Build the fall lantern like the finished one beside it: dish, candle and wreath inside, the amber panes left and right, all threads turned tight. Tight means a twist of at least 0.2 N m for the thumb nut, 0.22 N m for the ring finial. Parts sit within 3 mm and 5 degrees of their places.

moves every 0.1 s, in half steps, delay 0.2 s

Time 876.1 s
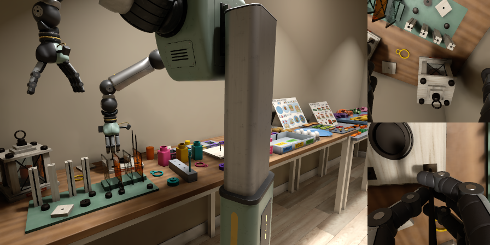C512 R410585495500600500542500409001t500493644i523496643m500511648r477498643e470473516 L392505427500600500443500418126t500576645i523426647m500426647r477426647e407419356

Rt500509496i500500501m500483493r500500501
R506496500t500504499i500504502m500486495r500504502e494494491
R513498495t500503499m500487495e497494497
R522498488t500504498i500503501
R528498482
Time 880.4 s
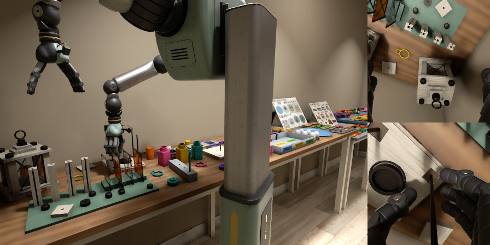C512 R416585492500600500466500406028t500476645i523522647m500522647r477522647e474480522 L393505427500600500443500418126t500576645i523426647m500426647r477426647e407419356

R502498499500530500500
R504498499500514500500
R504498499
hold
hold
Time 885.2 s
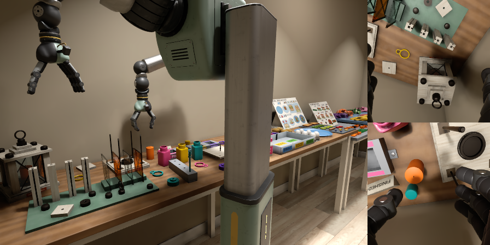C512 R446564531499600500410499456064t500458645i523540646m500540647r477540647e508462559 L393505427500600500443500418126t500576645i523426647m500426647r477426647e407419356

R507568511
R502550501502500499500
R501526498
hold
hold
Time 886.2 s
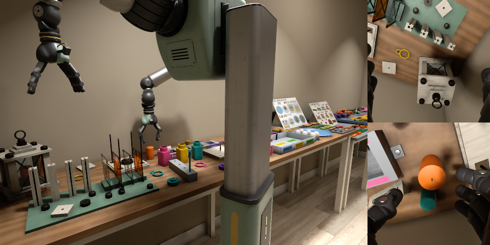C512 R449581537500600500407500463064t500458645i523540646m500540647r477540647e509471558 L393505427500600500443500418126t500576645i523426647m500426647r477426647e407419356

hold
R502498499
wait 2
R502516499
R499534498
R499544496
R501544498
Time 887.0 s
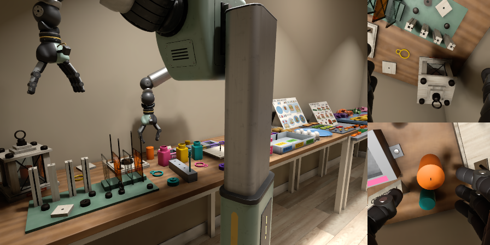C512 R448584537500600500407500463064t500458645i523540646m500540647r477540647e508473557 L393505427500600500443500418126t500576645i523426647m500426647r477426647e407419356

R501540498
R501534498
R501518498
R502504499
hold
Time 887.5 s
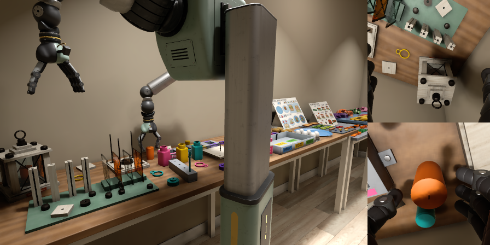C512 R448595536500600500407500463064t500458645i523540646m500540647r477540647e506479554 L393505427500600500443500418126t500576645i523426647m500426647r477426647e407419356

hold
Rt500502500i500498500m500498500r500498500
Rt500505500i500495500m500495500r500495500
Rt500509500i500491500m500491500r500491500
Rt500511500i500489500m500489500r500489500
Rt500512500i500488500m500488500r500488500
Rt500502500i500499500m500499500r500499500
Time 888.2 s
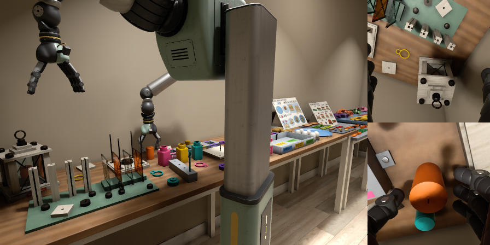C512 R447595536500600500407500463054t500463645i523534646m500535647r477535647e506479554 L393505427500600500443500418126t500576645i523426647m500426647r477426647e407419356

Rt500506499i500497500m500497500r500497500
Rt500510497i500497499m500495498r500497499
R502496499t500514496i500494498m500492498r500493498
R502476499t500511497i500495499
R502450499t500511497i500495499m500489498r500495499
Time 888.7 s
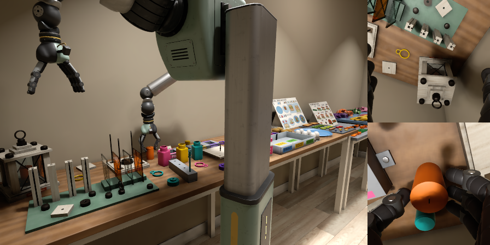C512 R448595536500600500407500463040t500472644i523526646m500530647r477527646e506479554 L393505427500600500443500418126t500576645i523426647m500426647r477426647e407419356

R502428499t500509498m500487498e508458516
R504416499i500497500m500486497r500497500e508450516
R498410494500498500500t500510498m500485497r500497500e503450512
R493410487500496500500i500498500e498450507
R476410471500490500500
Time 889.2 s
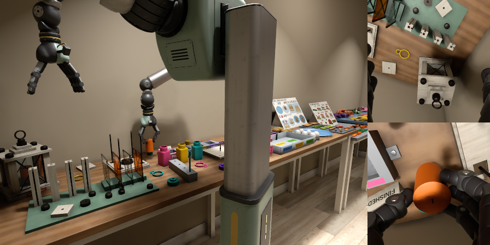C512 R447578536499600500407500463039t500474644i523521645m500531647r477522645e508468558 L393505427500600500443500418126t500576645i523426647m500426647r477426647e407419356

R456410451499482498500
R441424433499478498500e434458461
R433440425500478500500e420446446 Le498498507
R428448422500478500500e414434433
R433460425500480500500e422454429
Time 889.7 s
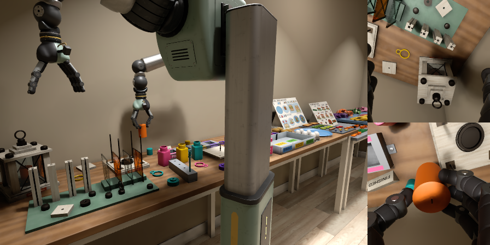C512 R437557525500600500413500450039t500474645i523520645m500530647r477521645e496455552 L393505427500600500443500418126t500576645i523426647m500426647r477426647e407419356

R445488438500484500500
R462524456500490500500
R485558481
R497576497501498502500
R503582503
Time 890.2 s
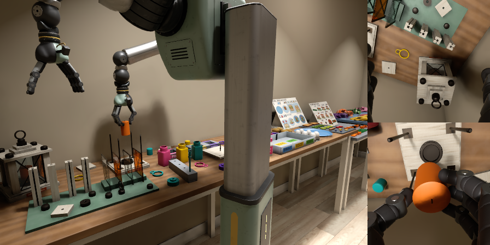C512 R421555508500600501421501438039t500474645i523520645m500530647r477521645e481453538 L392505426500600500443500418126t500576645i523426647m500426647r477426647e407419356

R504582501
R504564499
R504542499
R502524501i500499500m500485497r500497499
R502512499
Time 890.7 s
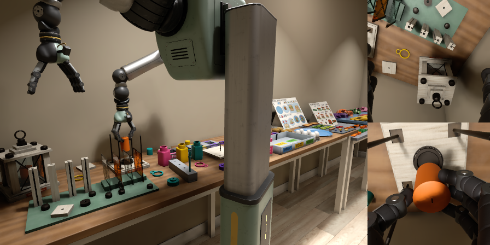C512 R421575508500600501422500438039t500474645i523520645m500530647r477521645e480465535 L392505427500600500443500418126t500576645i523426647m500426647r477426647e407419356

hold
R504498501
hold
hold
hold
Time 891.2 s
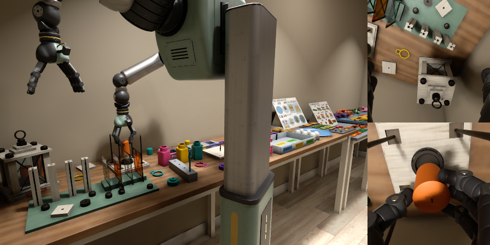C512 R421577508500600501422500438039t500474645i523520645m500530647r477521645e480467534 L392505427500600500443500418126t500576645i523426647m500426647r477426647e407419356

hold
hold
R506498500
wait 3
R509514502494498502500
R513530503488496503500
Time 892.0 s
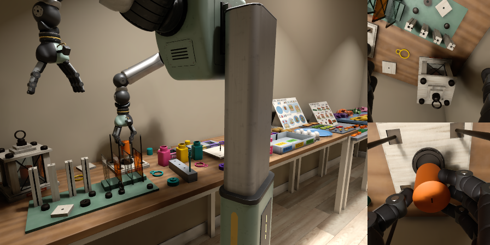C512 R422577508500600501422500438039t500474645i523520645m500530647r477521645e480467535 L392505427500600500443500418126t500576645i523426647m500426647r477426647e407419356

R509540504
R503538503496498501500
R502532499
R502522499
R502510499
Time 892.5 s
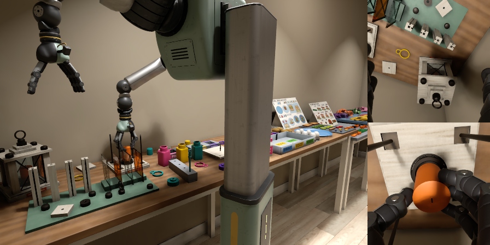C512 R423587509499600495423496436039t500474645i523520645m500530647r477521645e482473535 L393505427500600500443500418126t500576645i523426647m500426647r477426647e407419356

hold
hold
hold
Rt500508498m500489498
Rt500503500m500496500r500499500
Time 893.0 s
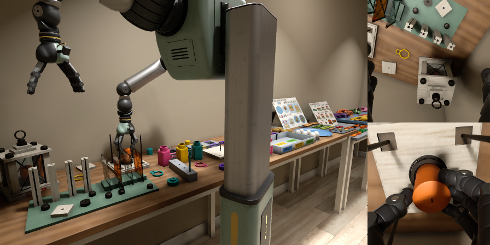C512 R422588508499600495423496436039t500474645i523520645m500530647r477521645e481474535 L393505427500600500443500418126t500576645i523426647m500426647r477426647e407419356

Rt500499500i500501500m500501500r500501500
hold
Rt500499500i500502500m500501500r500501500
Rt500499500i500502500r500502500
Rt500497500i500504500m500503500r500504500
Rt500492500i500510501m500506500r500510501
Rt500490500i500513501m500509499r500513501
Rt500488500i500515501m500510499r500514501
Rt500487500i500515500m500511499r500514500
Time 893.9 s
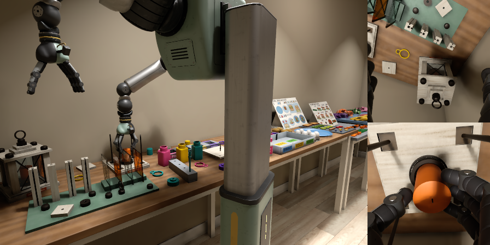C512 R423589508499600495423496436049t500469645i523526646m500536647r477527646e481474535 L392505427500600500443500418126t500576645i523426647m500426647r477426647e407419356

Rt500487500i500514500m500511500r500513500
Rt500488500i500513500m500511500r500512500
Rt500491500m500506500
Rm500502500r500505500
Rm500499500
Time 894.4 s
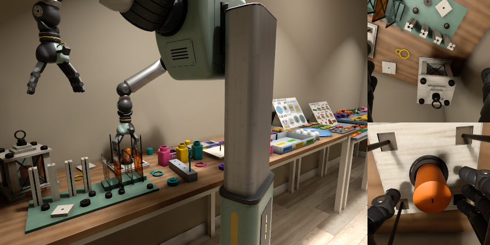C512 R423588508499600495423496436081t500452645i523547646m500551647r477547646e481474535 L392505427500600500443500418126t500576645i523426647m500426647r477426647e407419356

R504494501m500498500
R504474501
R502448501
R502426499
R504414499
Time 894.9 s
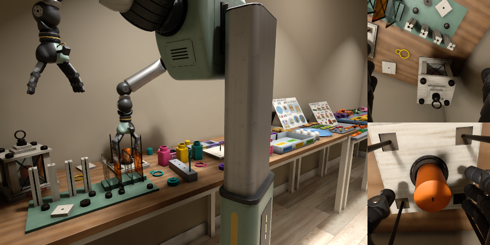C512 R423585509499600495423496436084t500449645i523550646m500551647r477550646e482471537 L392505427500600500443500418126t500576645i523426647m500426647r477426647e407419356

R507410504e507442519
R515412511
R537432532499504498500
R560454557501506498500
R579480574502506499500
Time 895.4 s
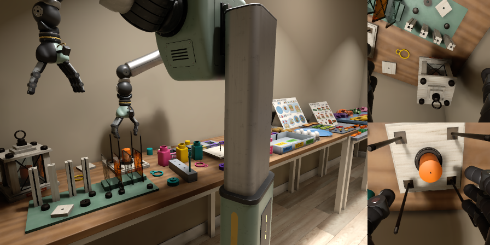C512 R425563510498600495423496436084t500449645i523550646m500550647r477550646e488457545 L392505427500600500443500418126t500576645i523426647m500426647r477426647e407419356

R590496584500508500500e582488561 Le497500505
R592508583500508500500e585492556
R588512583500508500500
R587516581501506498500
R587518581501506498500
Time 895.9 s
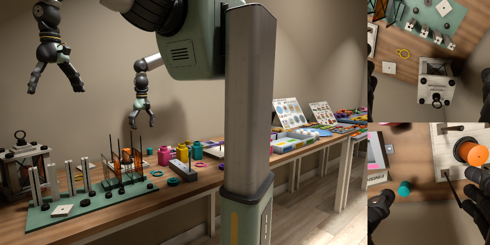C512 R446560531498600496419496442084t500449645i523550646m500550647r477550646e511454561 L393505427500600500443500418126t500576645i523426647m500426647r477426647e407418356

R590520582502508499500
R590520584502508499500e589502522
R590520584500508500500e584500520
R588518583500508500500e580502514
R585518581502508499500e572502508
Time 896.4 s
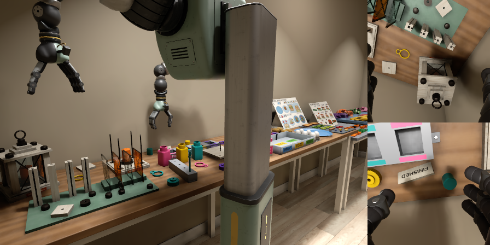C512 R469565554499600497415498447084t500449645i523550646m500550647r477550646e536455568 L393505427500600500443500418126t500576645i523426647m500426647r477426647e407419356

R587520581502508499500
R585520581502508499500
R588520583502508499500e567522497
R587518581502506499500
R590518582502506499500
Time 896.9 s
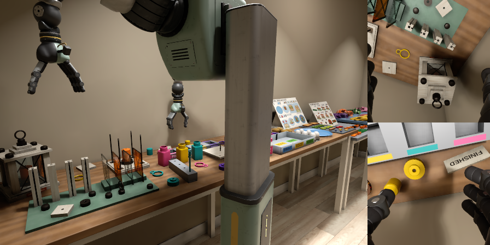C512 R492571576499600498411498454084t500449645i523550646m500550647r477550646e556458569 L393505427500600500443500418126t500576645i523426647m500426647r477426647e407419356

R586518583502508499500
R587520581502508499500
R582524578502508499500
R576532571502508499500e498510501
R552550548
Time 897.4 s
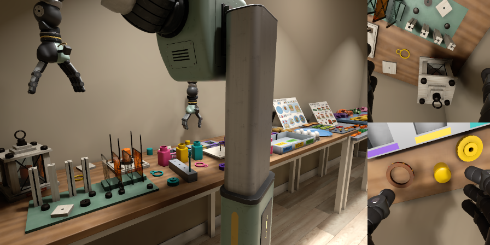C512 R516577599499600499408499460084t500449645i523550646m500550647r477550646e568461567 L393505427500600500443500418126t500576645i523426647m500426647r477426647e407419356

R527566524
R510566506502500499500
R502548499e477536500
R499524496
hold
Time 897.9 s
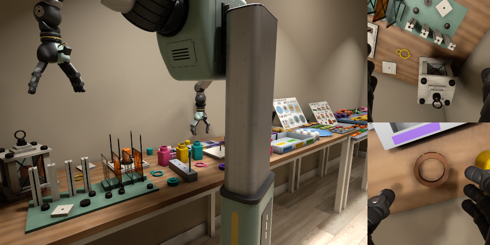C512 R525592608500600499407499463084t500449645i523550646m500550647r477550646e561468567 L393505427500600500443500418126t500576645i523426647m500426647r477426647e407419356

hold
R501496498
hold
hold
hold
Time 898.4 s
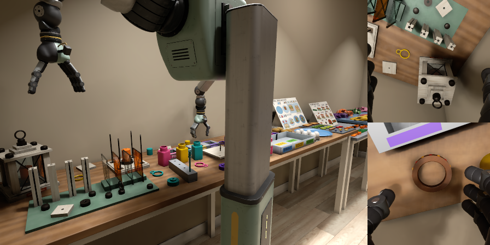C512 R525594608500600499407499463084t500449645i523550646m500550647r477550646e562469567 L393505427500600500443500418126t500576645i523426647m500426647r477426647e407419356

R497496497
hold
hold
hold
R498516494
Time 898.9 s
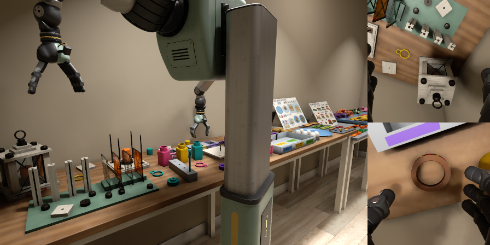C512 R525594608500600499407499463084t500449645i523550646m500550647r477550646e561469567 L393505427500600500443500418126t500576645i523426647m500426647r477426647e407419356

R496534493
R496544493
R499544496
R501540498
R501532498
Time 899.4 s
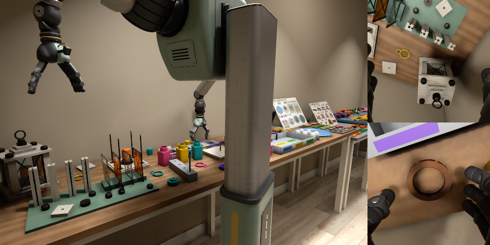C512 R524603607500600499407500463084t500449645i523550646m500550647r477550646e556475567 L393505427500600500443500418126t500576645i523426647m500426647r477426647e407419356

R501516498
hold
R501498498
hold
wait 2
R503500497
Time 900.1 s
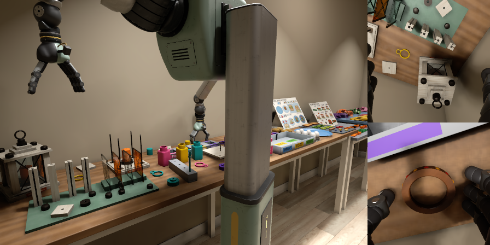C512 R524608607500600499407499463085t500448645i523550646m500550647r477550646e554478566 L393505427500600500443500418126t500576645i523426647m500426647r477426647e407419356

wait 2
Rt500504500i500496500m500497500r500496500
Rt500507500i500493500m500493500r500493500
Rt500510500i500489500m500490500r500489500
Rt500511500i500488500m500488500r500488500
Ri500495500m500488500r500495500
Rt500507500i500495500m500495500r500495500
R501500498500500500500t500504500i500496500m500495500r500496500
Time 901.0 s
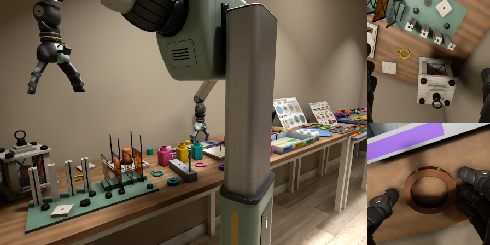C512 R524607607500600500407500463068t500455645i523539646m500541647r477539646e554478566 L393505427500600500443500418126t500576645i523426647m500426647r477426647e407419356

Rt500504500m500496500
Rt500501500i500500501m500499500r500500501
Rt500505500i500499500m500497500r500499500
Rt500507500i500499500m500496500
Rt500506499
R499488498t500507499i500497499m500494499r500497499
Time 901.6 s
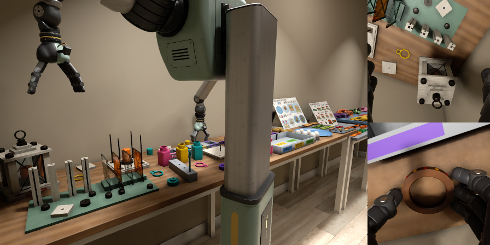C512 R525607607500600500407500463061t500460645i523535647m500538647r477535647e554478566 L393505427500600500443500418126t500576645i523426647m500426647r477426647e407419356

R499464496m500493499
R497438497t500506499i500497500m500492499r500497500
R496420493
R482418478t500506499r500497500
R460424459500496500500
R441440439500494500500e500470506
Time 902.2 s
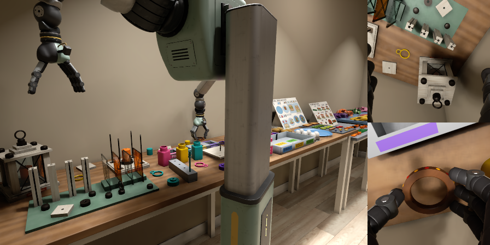C512 R524594607500600500407500463060t500461645i523532646m500538647r477533646e563468567 L393505427500600500443500418126t500576645i523426647m500426647r477426647e407419356

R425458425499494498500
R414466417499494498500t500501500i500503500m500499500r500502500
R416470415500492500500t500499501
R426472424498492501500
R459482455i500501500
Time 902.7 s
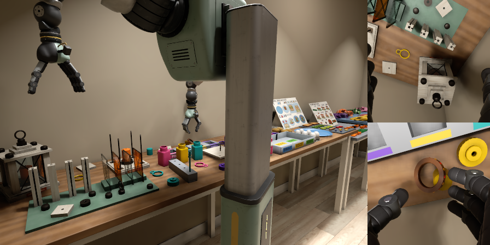C512 R505581589500600500409500458049t500466644i523532646m500532646r477532646e560463568 L393505427500600500443500418126t500576645i523426647m500426647r477426647e407419356

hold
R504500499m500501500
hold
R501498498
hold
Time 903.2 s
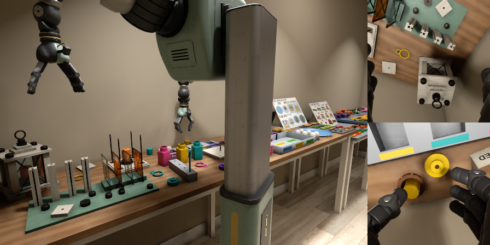C512 R497578581500600500411500455051t500464645i523534646m500533646r477533646e557463568 L393505427500600500443500418126t500576645i523426647m500426647r477426647e407419356

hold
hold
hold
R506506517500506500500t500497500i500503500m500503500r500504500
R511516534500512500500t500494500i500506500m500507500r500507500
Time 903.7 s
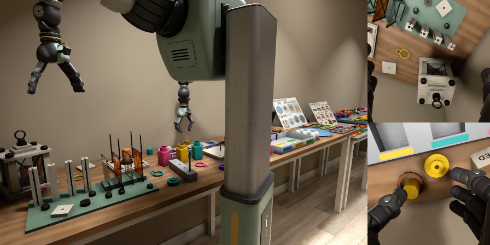C512 R497578581500600499411500455052t500464645i523534646m500534646r477533646e557463568 L393505427500600500443500418126t500576645i523426647m500426647r477426647e407419356

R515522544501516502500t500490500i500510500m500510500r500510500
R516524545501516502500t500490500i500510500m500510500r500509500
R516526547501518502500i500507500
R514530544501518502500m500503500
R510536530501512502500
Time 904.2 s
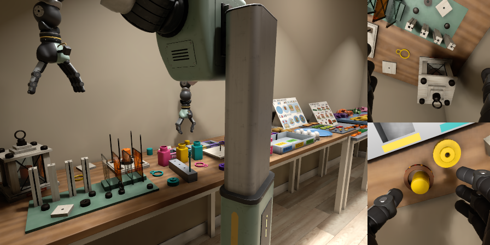C512 R500583591499600499406499467070t500456645i523543647m500543646r477543646e556466568 L393505427500600500443500418126t500576645i523426647m500426647r477426647e407419356

R506538517
R503538505
R502532501
R501518498
hold
